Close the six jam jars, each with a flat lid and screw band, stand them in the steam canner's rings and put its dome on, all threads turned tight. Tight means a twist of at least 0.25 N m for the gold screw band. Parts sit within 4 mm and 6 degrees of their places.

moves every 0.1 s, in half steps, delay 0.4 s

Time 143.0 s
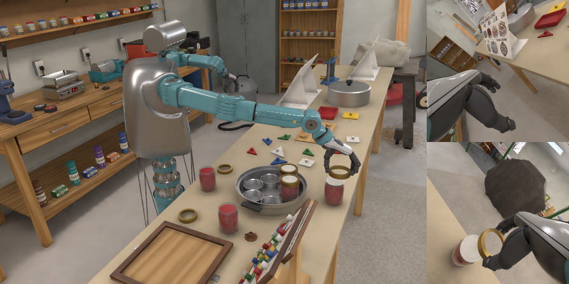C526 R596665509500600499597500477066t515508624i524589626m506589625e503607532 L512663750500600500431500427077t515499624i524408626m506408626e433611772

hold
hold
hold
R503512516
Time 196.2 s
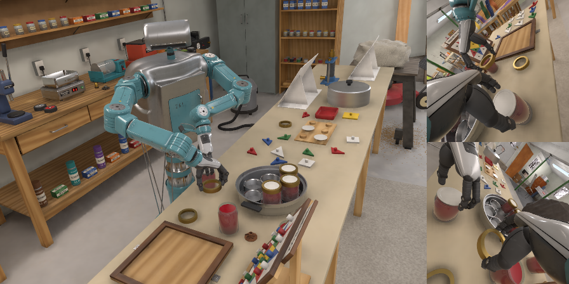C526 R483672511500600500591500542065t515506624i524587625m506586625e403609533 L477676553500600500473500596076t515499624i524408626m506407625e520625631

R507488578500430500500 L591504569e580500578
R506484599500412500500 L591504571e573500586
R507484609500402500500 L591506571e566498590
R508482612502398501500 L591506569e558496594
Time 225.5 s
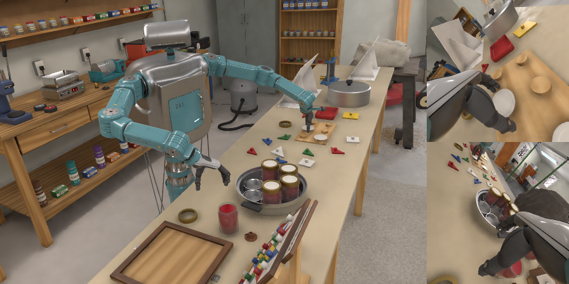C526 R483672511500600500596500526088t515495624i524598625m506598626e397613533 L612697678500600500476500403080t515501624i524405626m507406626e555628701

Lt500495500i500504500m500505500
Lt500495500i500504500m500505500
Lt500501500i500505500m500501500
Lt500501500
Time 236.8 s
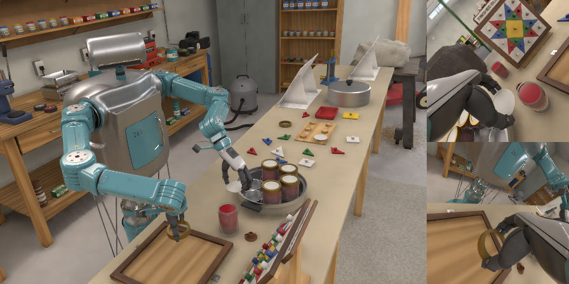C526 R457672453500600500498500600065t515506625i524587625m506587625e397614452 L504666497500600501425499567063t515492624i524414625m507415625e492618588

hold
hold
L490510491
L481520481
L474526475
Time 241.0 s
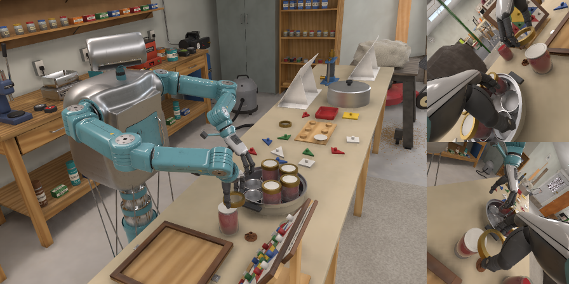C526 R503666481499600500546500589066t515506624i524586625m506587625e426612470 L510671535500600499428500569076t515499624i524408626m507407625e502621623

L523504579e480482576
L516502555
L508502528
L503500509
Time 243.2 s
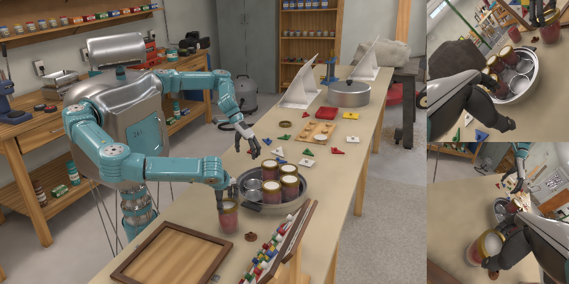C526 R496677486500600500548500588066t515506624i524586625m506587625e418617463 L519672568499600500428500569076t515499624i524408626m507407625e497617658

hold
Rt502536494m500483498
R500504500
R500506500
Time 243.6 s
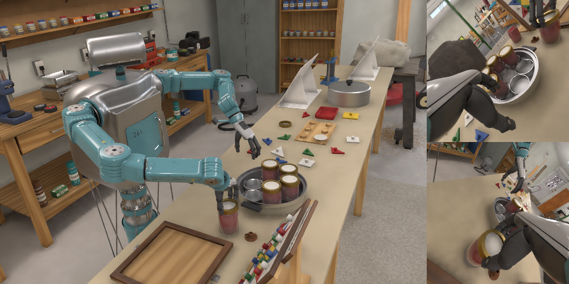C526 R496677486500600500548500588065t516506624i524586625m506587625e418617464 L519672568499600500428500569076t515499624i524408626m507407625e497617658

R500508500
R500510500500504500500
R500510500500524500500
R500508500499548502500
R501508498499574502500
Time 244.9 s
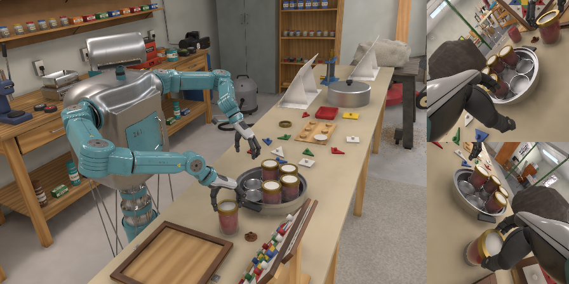C526 R496678486500600496598500520065t516506624i524586625m506587626e408608456 L519672568499600500428500569076t515499624i524408626m507407625e497618658

R500508500499602502500
R498508499499602502500
R498508499501604503500
R498508499501604503500
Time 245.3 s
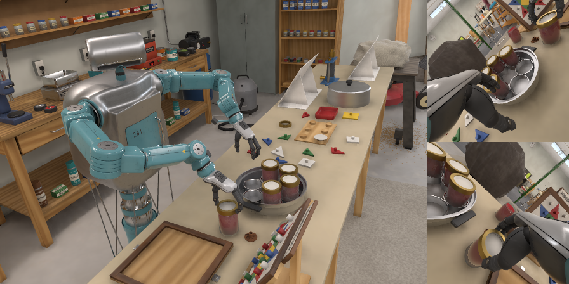C526 R496678486501600501582500443065t515506624i524586625m506587626e414612460 L519672568500600500428500569076t515499624i524408626m507407625e497618658

R497508501499602502500
R497508501499602502500
R497508501501600503500
R497508501502582501500
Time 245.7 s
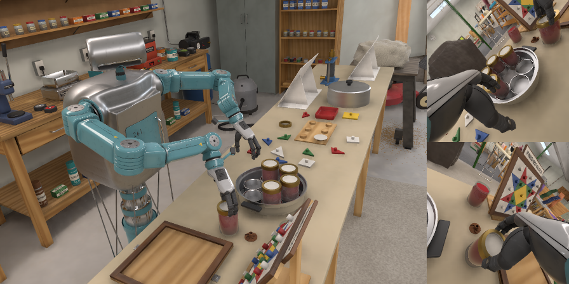C526 R497678486501600501523500403065t515506624i524586625m506587626e426617472 L519672568500600500428500569076t515499624i524408626m507407625e497617658

R497508503502560501500
R497508503500534500500
hold
hold
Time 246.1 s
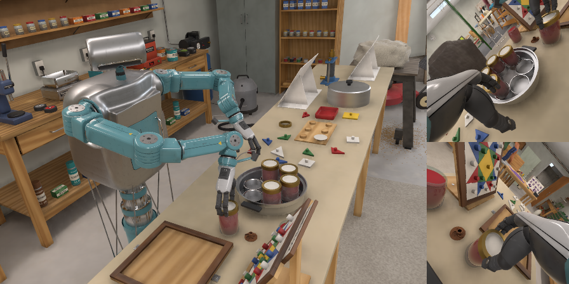C526 R497678486501600500454500411065t515506624i524586625m506587626e437621489 L519672568500600500428500569076t515499624i524408626m507407625e497617658

hold
R497486501 L500502500
R497464501502494501500e497474476
R498446506501470498500e487454448
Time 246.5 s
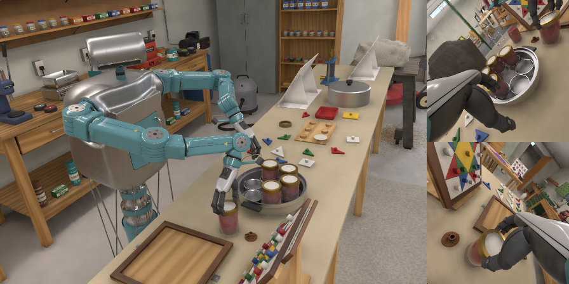C526 R496678486501600499437500422065t516506624i524586625m506587626e441621497 L519672568500600500428500569076t515499624i524408626m507407625e497617658

R493444515501444498500e476438429
R489452522500422500500e469426427 L500500500
R486464523502410501500e465432432
R486470525502404501500t501537494m501483497e456448433
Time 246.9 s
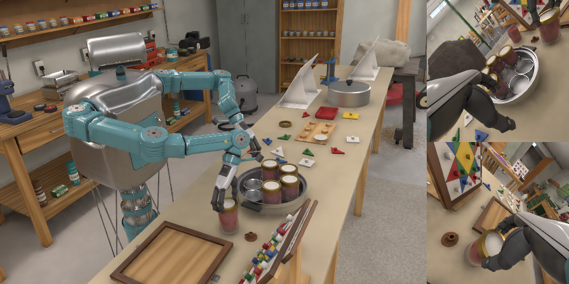C526 R496674486501600500441500420065t516506624i524586625m506587626e441619495 L519673568499600500428500569076t515499624i524408626m507407625e497618658

R486472525502402501500e451460436
R488472525500402500500e446468439
R488470525500402500500e443480442
R487470527503402499500e437486442
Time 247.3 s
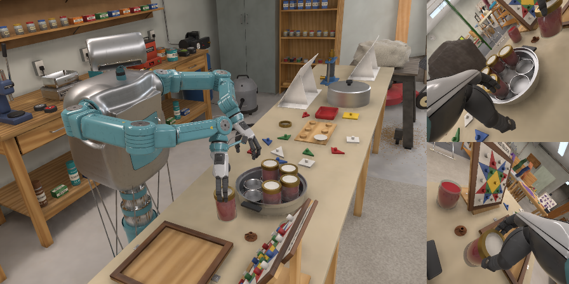C526 R494666491501600500494501400065t516506624i524586625m506587626e435606481 L519673568499600500428500569076t515499624i524408626m507407625e497618658

R488470525503402499500e437490448
R490470526501402498500e437486455
R490468526501402498500e441488462 L499498497497502501500t500503500i500497500m500497500
R488470525502402501500e447492468 L496490486488508513500t500508500i500492500m500492500
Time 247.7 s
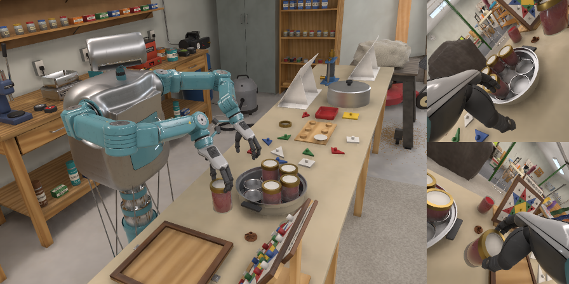C526 R491660497500600501568501426065t514506624i525586625m507587626e421599465 L519673568499600500428500569076t515499624i524408626m507407625e497618658

R488470525502402501500e455492475 L493480470475514526500t500507500
R490470524503404499500t504537494i497481498e469496484 L488470452463522543500
R492470525503406499500e487504494 L487462437455528555500e503524484
R492470525503406499500e506516502 L488456427453530563500e505558458
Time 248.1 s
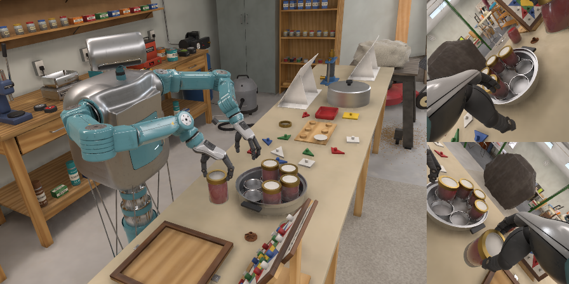C526 R488655502500600501598500480065t514506624i525586625m507587626e411597458 L519672567498600498429500570080t515501624i524406626m507406625e497618658

R492472525503406499500e520522509 L485458422453532567500e506572428
R492470525503404499500e536524518 L482458419455534574500
R490470526503402499500e553522530 L479458416459534577500
R490472526502406501500e561516538 L479462420466532573500
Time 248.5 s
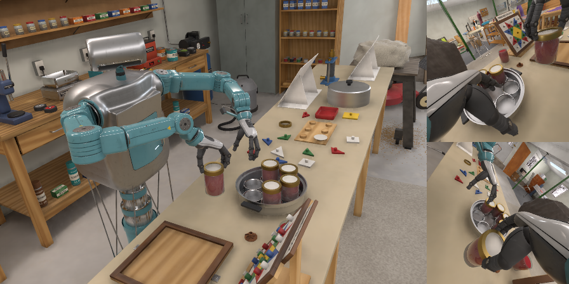C526 R486650507499600500588500547065t515506624i524586625m507587626e405596455 L515665556464590476442499581092t515507624i524400626m507400625e497619658

R490474526502412501500e560506542 L483468429475528565500
R490474526502414501500e562498549 L485474441482522555500
R489472528500408500500e568492562 L488482452490518545500
R489470528500406500500e566488569 L491486470495512530500
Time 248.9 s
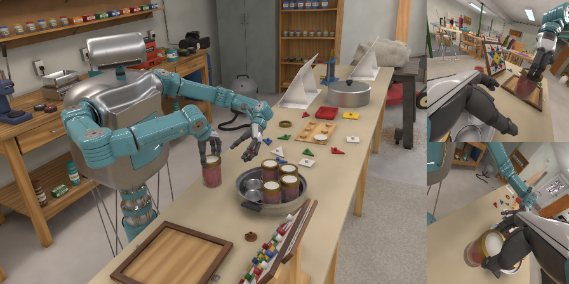C526 R484644511500600500538500593065t515506624i524586625m507587626e411601458 L510655538419550469464500593092t515507624i524400626m507400625e498633638

R488472525500412500500e560484569 L494494486498506514500
R489476522500424500500e551484565
R492480518500440500500e534484551
R494488513499458502500e523482539
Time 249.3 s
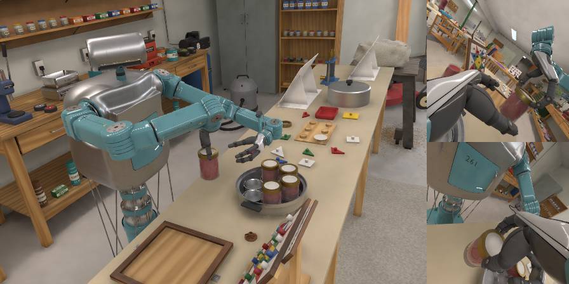C526 R481639517501600501466499594065t515506624i524586625m507587626e428601472 L506648527402511480480500598092t515507624i524400626m507400625e495634606

R496494505497480501500
hold
hold
hold
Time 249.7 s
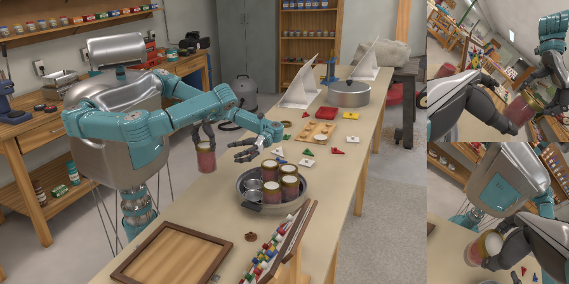C526 R480635520500600502431499572065t515506624i524586625m507587626e434598480 L505648526402509481481500598092t515507624i524400626m507400625e494633603

hold
R499496502
R499496502
hold
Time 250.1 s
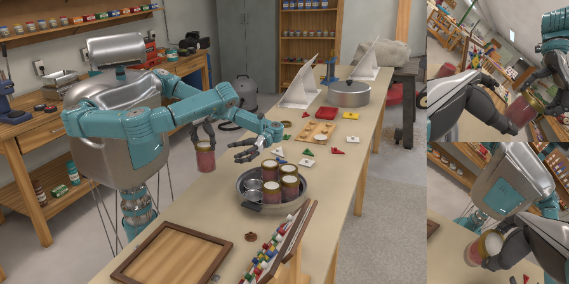C526 R479635521500600501427499568065t515506624i524586625m507587626e436597483 L505648526402509481481500598092t515507624i524400626m507400625e494633603

R499496502
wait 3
L482502496
L462504494
L446506491499500502500
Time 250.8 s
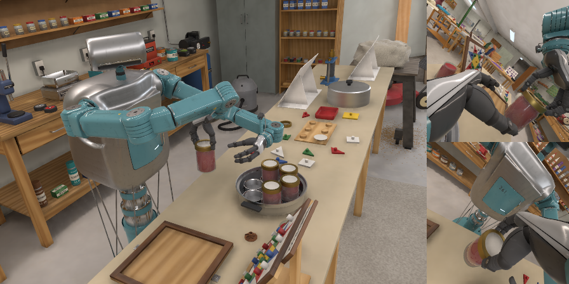C526 R479635521500600501427499568065t515506624i524586625m507587626e436597483 L505648526402509481481500598092t515507624i524400626m507400625e494633603

L439506489
L439506489
L446504491t500497500i500502500m500503500
L454504492t500495500i500505500m500505500
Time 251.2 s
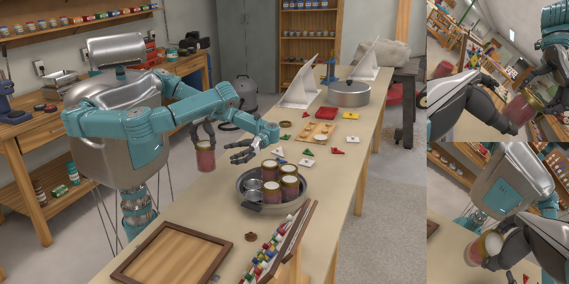C526 R479635521500600501427499568065t515506624i524586625m507587626e436597483 L500649525402509481481500598092t515507624i524400626m507400625e494636608

L458504493t500495500m500505500
L463504492t500495500i500504500m500505500
L468502494t500495500i500504500m500505500
L480502496t500495500i500504500m500505500
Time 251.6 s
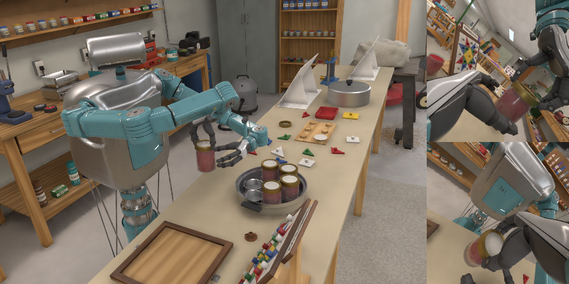C526 R479635521500600501427499568065t515506624i524586625m507587626e436597483 L488650523402508481481500598089t515505624i524401626m507401625e492643615

Lt500495500i500504500m500505500
Lt500495500i500504500m500505500
Lt500495500i500504500m500505500
Lt500495500i500504500m500505500
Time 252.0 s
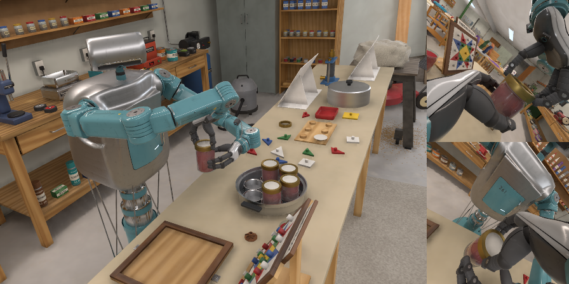C526 R479635521500600501427499568065t515506624i524586625m507587626e436597483 L481650522402508481481500598077t515499624i524407626m507407625e491646618

Lt500501500i500504500m499500500
Lt500499500i500499500
Lt500487500i499505500m500506499
Lt501472497i499511499m500513498
Lt502463494i499517499m500518497
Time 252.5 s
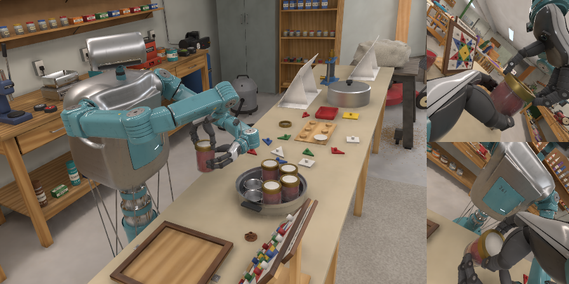C526 R479635521500600501427499568065t515506624i524586625m507587626e436597483 L481651522402508481481500598067t515494624i524412626m507413625e491647618

hold
R499498502500514500500 L500500500500498500500t503464493i499518498m500519496
R499498502500540500500 L499500502500496500500i499518499
R500498500502568501500e459502443 L499500502500492500500e504500520
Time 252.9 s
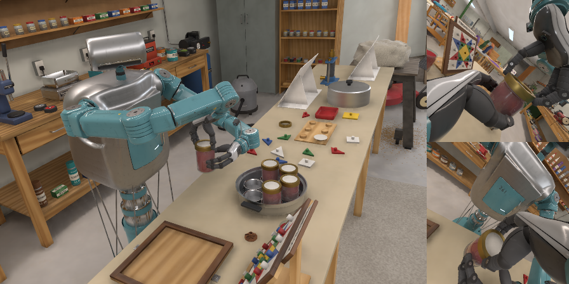C526 R479635521500600501427499568065t516506624i524586625m507587626e436597483 L481650522402508481481500598064t515492624i524413625m506413625e491647618

R500498500502592501500 L499498502500488500500
R497498501502606501500 L499498502500488500500
R497498501502610501500e423488427 L499498502500488500500
R499498502502610501500 L499498502500488500500
